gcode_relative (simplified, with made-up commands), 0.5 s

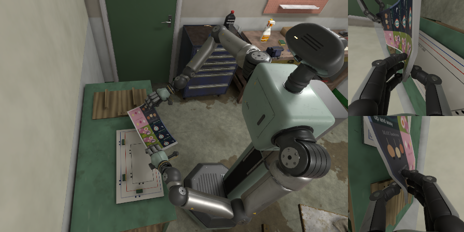R 575 -288 969, 79 37 -50, 45 21 87, 1, tips 0 -11 144, 23 -1 144, 0 8 146, -23 7 146. L 555 11 965, 38 -78 -49, -21 45 -87, 2, tips 0 9 143, 23 -6 146, 0 -11 147, -23 3 142. Base. Camera 549 476 1848, -11 -61 -78, -99 5 10

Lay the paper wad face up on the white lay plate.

T1 G91 G1 X-0.1 Y-0.4 Z-0.1 A0.0 B0.0 C0.0 S0.0
T1 M100 (thumb) 0.0 -1.5 0.4
T1 M100 (middle) 0.0 -1.2 -1.2
T2 G91 G1 X-0.1 Y-0.4 Z0.1 A0.0 B0.0 C0.0 S0.0
M100 (base) 3.8 18.3 -1.3
